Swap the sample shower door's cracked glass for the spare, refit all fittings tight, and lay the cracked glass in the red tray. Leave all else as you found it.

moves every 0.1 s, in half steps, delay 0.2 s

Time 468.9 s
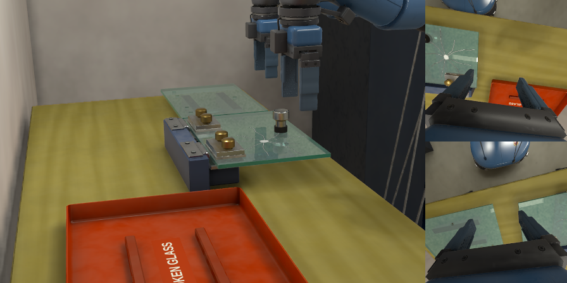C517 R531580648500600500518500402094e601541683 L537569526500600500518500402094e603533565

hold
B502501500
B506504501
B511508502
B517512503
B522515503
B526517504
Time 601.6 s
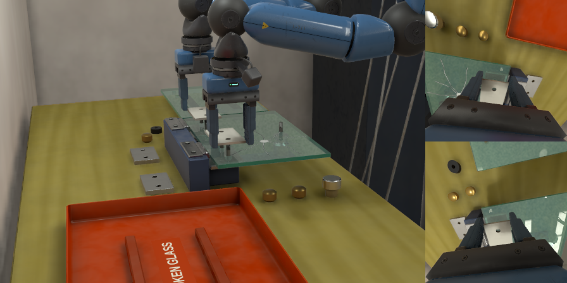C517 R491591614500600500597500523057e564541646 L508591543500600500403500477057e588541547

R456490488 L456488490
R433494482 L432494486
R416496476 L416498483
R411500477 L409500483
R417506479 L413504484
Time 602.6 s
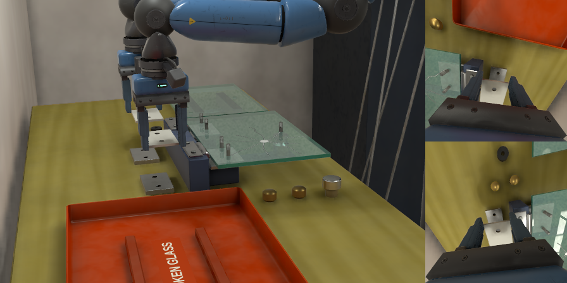C517 R460592605501600500597499523057e535530635 L476592537501600500403501477057e557530544

R500570500 L500570500
R500552500 L502550501
R502534501 L502534501
R503520500500500500510 L502520501500500500510
R503510500500500500509 L502508501500500500509
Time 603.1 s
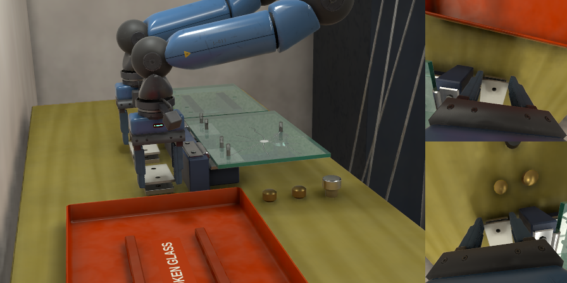C517 R458610605500600500597500523057e529525633 L474610536500600500403500477057e550525543

L500502500
R500500500
hold
hold
hold
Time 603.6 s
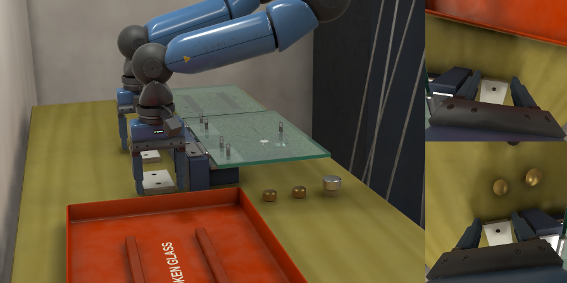C517 R458611605500600500597500523066e528524632 L474611536500600500403500477066e549525543

hold
hold
R500486500 L503486500
R500468500 L503470500
R502446501 L500446500
R504428501 L500426500
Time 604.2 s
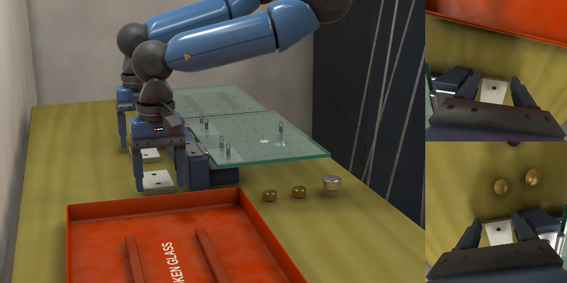C517 R458608605500600500597500523066e529525633 L475608536500600500403500477066e551526543

R507426501 L506426502
R514436501 L513436506
R529454503 L527456511
R540474504 L537474515
R540488504 L537488515
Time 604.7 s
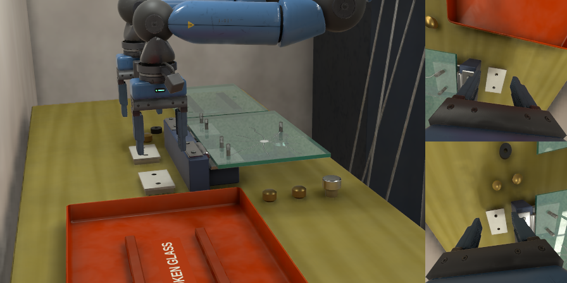C517 R460591605500600500597500523066e534529635 L477591537500600500403500477066e556529544

R533496504500498500500 L531496512
R517500501 L518500507
hold
hold
hold
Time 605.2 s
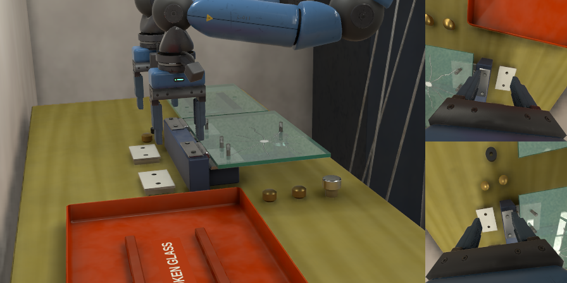C517 R468589606500600500597501523066e542533637 L484589540500600500403500477066e564534545

R502500501
hold
L503498500
hold
L503500500
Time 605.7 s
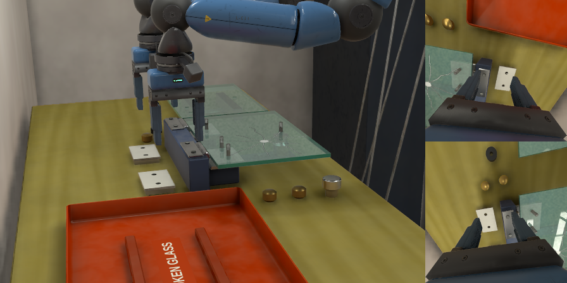C517 R468589606500600500597500523066e542534637 L484589540500600500403500477066e563533545

R498500499
L500500500
hold
B496500500
B487500500
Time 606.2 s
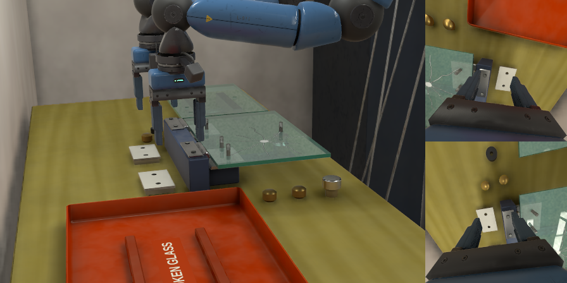C517 R468589606500600500597500523066e542533637 L484589540500600500403500477066e564534545

B474500500
B461500501
B450499501
B443499501
B440500501
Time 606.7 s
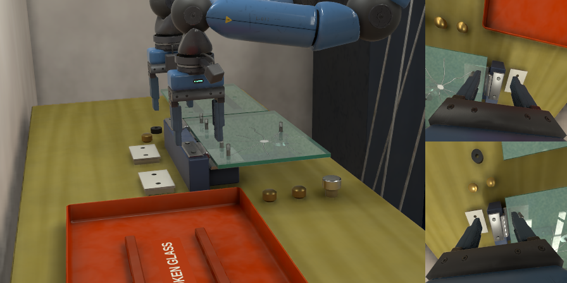C517 R480590608501600500597499524066e552533639 L496590542501600500403501477066e574534547

B441500501
B445500501
B451500501
B461500501
B473500501
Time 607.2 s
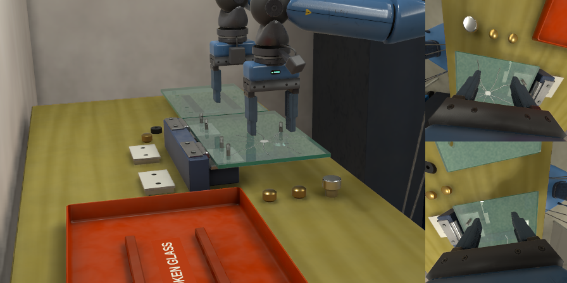C517 R513589616499600500597501524066e584533647 L530589550500600500403500477066e606534555

B486500500
hold
hold
hold
hold
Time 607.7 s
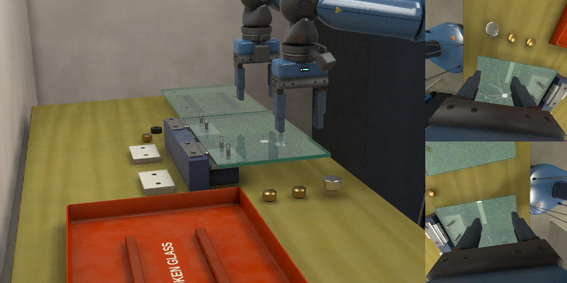C517 R524588618499600500597501524066e597533650 L540588553500600500403500477066e619534558

hold
hold
hold
hold
hold
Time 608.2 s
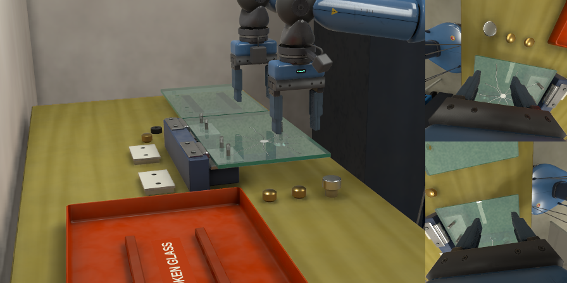C517 R523589618500600500597500524066e596533650 L539589552500600500403500477066e618534558

hold
R501500498495500509460 L502500501500502510460
R507498501491498518460 L506498502501502521460
R512498502487496526460 L511498506500502528460
R512498502485496529500 L511498506499504533460
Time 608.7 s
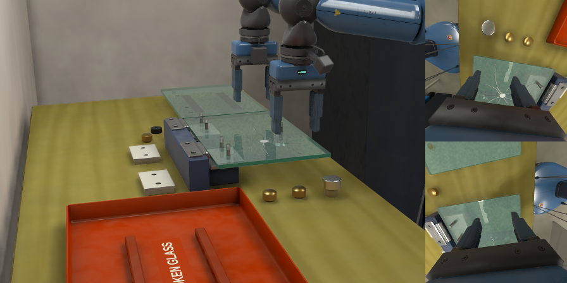C517 R522589617495600497597505524066e598534650 L539589552495600500403495477066e621535558

R513500503485496529466 L512500504499504533500
R512500502485496529500 L510500503499504533500
R513500500485496531500 L511500506501504534500
R514500501485496531500 L513500506501504534500
R519498502485496529500 L518498507499504533500
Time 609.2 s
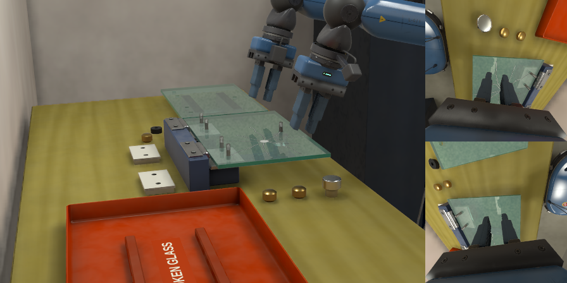C517 R526589618469593483590535525026e615541658 L542589554465594500408466481022e640541559

R522496505485498529500 L519496508499504533500
R523496503485498531500 L521498509498504534500
R525498504486498533500 L524498509498502534500
R525498504486498530500 L524498509501502534500
R525498504486498530500 L522498508498502534500
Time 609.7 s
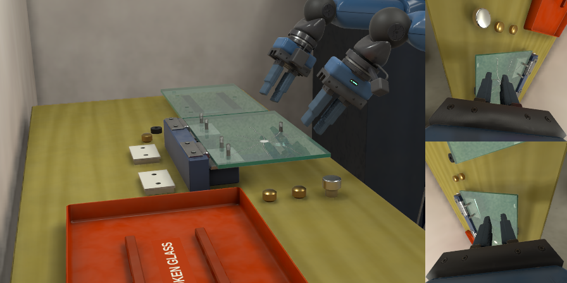C517 R531588619444577469575563521022e636543667 L547589556437578501423438484022e661543561

R525498504486500533500 L522500508498502534500
R525502504486500533500 L522502508498502534500
R522504505488500531500 L522504505496500533500
R521508506489502532500 L519508505495498535500
R516512505489502532500 L516512505495498535500
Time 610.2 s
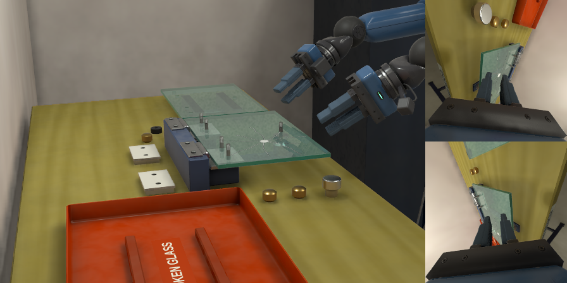C517 R538588620425553460553584512022e653540674 L553589558415553502447416487022e680540562

R512514504492502532500 L512514504494498533500
R509518505492504532500 L509518502492496532500
R507522503492504532500 L507522501492496532500
R503526503495506535500 L503526500491494534500
R499530502496508533500 L498528499490494531500
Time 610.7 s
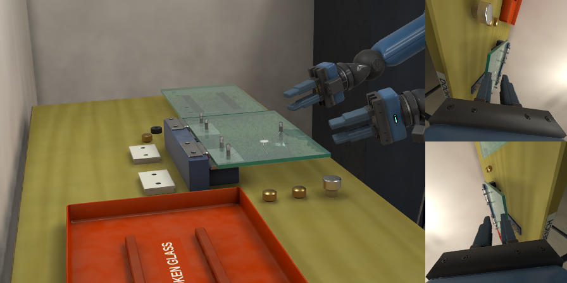C517 R543593622412524459525597503022e657539678 L558593559403524497476403492022e684539561

R496528502499508527500 L498526496490494525500
R496520502499506520500 L498520496491494518500
R499510502500504510500 L498510499495496509500
hold
hold
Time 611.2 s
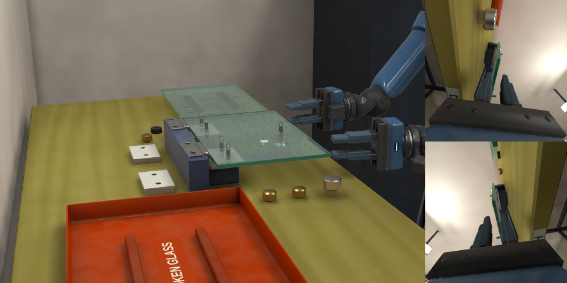C517 R542600622407500464500600500022e644542673 L557600558400500490500400500022e671542560

hold
R500500500
hold
hold
hold
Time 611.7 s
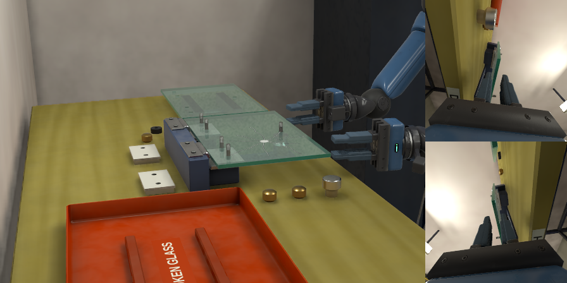C517 R543600622407500465500600500022e644542673 L558600559400500490500400500022e671542560

hold
hold
R493500499 L494500498
R483500496 L484502495
R477500494 L475502496
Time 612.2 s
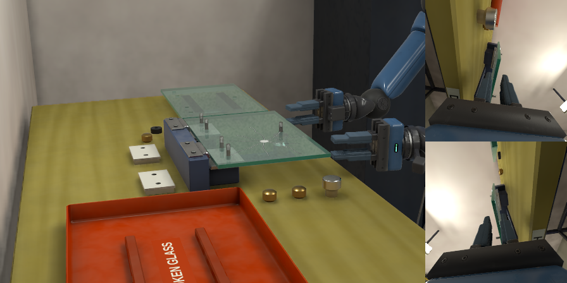C517 R542600622407500464500600500022e644542673 L557600558400500490500400500022e671542560

R474500494 L473500496
R474500494 L474500494
R475498493 L475498493
R478500495 L479500494
R483500496 L483500496
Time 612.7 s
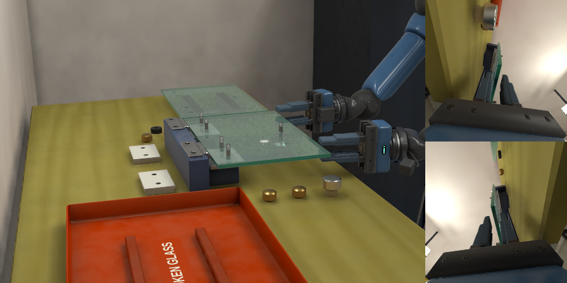C517 R535600621407500465500600500022e639542669 L551600557400500490500400500022e665542560

R490500497 L488500498
hold
hold
R502498501500500500478 L501498498499498502478
hold
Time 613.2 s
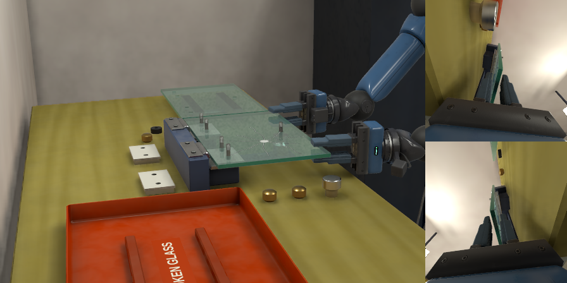C517 R532600620407500464500600500022e636543667 L547600556400500490500400500022e661543561

R500500500 L500500500500500500500
hold
hold
hold
hold
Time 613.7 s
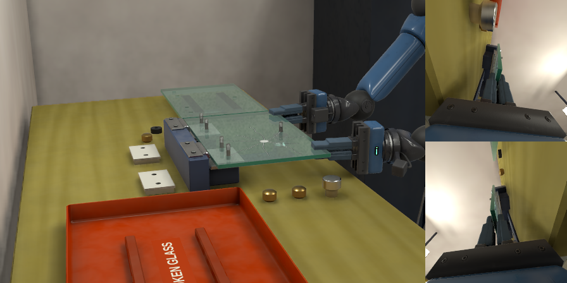C517 R532600620407500464500600500008e636543667 L547600556401500489500400500008e661543561

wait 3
R500492500500500503500 L500494500499500502500
R500484500499500504500 L499486502499500504500
R500474500 L499474502
R501462498499500507500 L502464501
R503456500 L504456501497500510500
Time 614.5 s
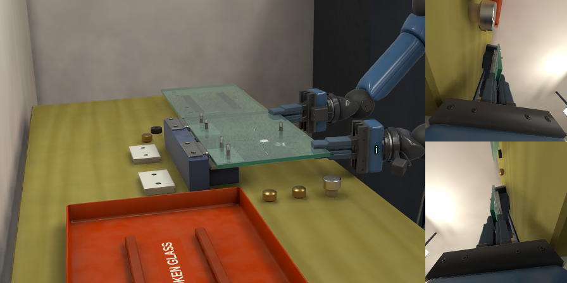C517 R532599620407501465501600500008e637543668 L547600556401501489499400500008e662543561

R503454500 L503452503
R503450500 L502450501
R501444498 L502444501
R501440498 L502440501
R503436500 L500434503
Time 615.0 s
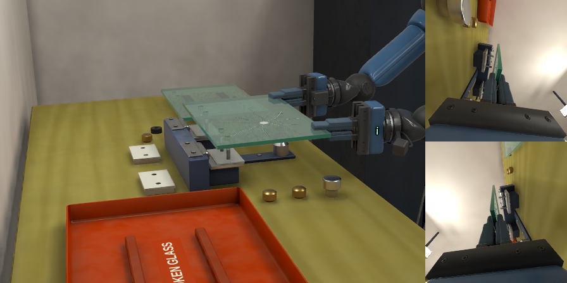C517 R532589620407501465501600501008e644542672 L547589556401501489499400500008e670542560

R503446500 L503446503
R503464500 L503464503
R503480500 L502480501
R503490500498500506500
L502494501
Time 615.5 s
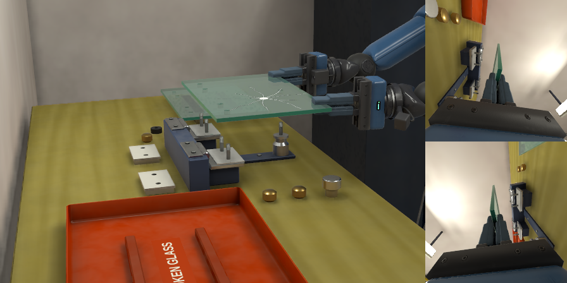C517 R532577620407500464500600500008e650541675 L547577556401500489500400500008e677541560

hold
hold
hold
B500502500
B501507500
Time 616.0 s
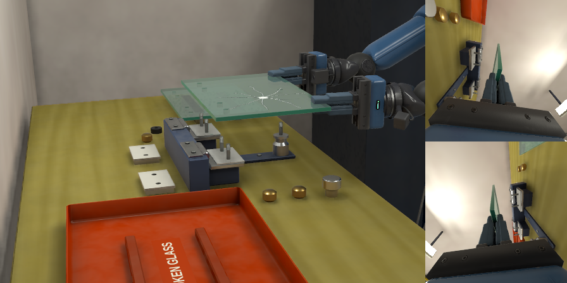C517 R532577620407500464500600500008e650540675 L547577556401500490500400500008e677541560

B502515499
B504523499
B505530499
B506537499
B507543499
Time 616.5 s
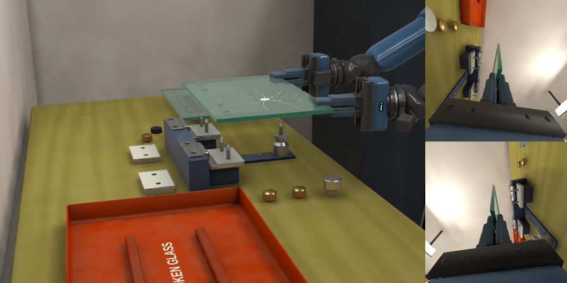C517 R533577613407500464500600500008e651540669 L548577549401500490500400500008e677541554

B508548498
B509552498
B510556498
B510559498
B510561498
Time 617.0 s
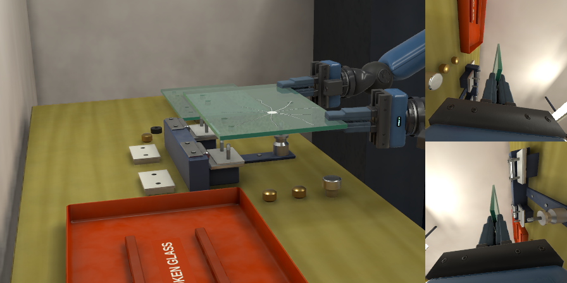C517 R535577587406500465500600500008e653540644 L549577523400500490500400500008e679541529

B510562498
B511562497
B511562497
B510560498
R502494501 B509557498
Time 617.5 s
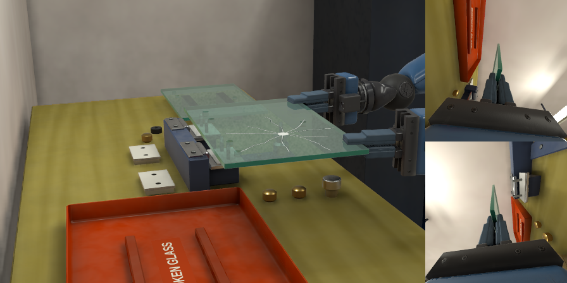C517 R537577553406500466500600500008e655541609 L551577488400500491500400500008e680541494

B509553498
B508548498
B507543499
B506537499
B505531499
